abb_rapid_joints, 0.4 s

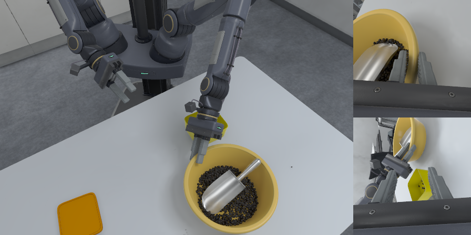R joints -29 32 0 108 117 19 104, 505 128 199, 49 78 -39, 8 -48 -87, 48. L joints 45 34 30 98 -4 -2 102, 625 368 85, 81 -9 -57, -44 -75 -50, 17. Torso joints 381. Camera 1002 393 778, -59 -13 -79, -20 98 -1
T_ROB_R: MoveAbsJ [-28.5,32.3,-0.1,108.1,117.3,19.4,103.9], vmax, fine, tool0;
T_ROB_R: g_MoveTo 48.3;
T_ROB_L: MoveAbsJ [44.7,33.8,29.6,98.3,-4.4,-2.1,102.5], vmax, fine, tool0;
T_ROB_L: g_MoveTo 16.7;
Set_torso [381.3];

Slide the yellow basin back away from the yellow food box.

T_ROB_L: MoveAbsJ [53.8,38.3,37.1,89.3,-6.7,5.9,98.1], vmax, fine, tool0;
T_ROB_L: g_MoveTo 13.0;
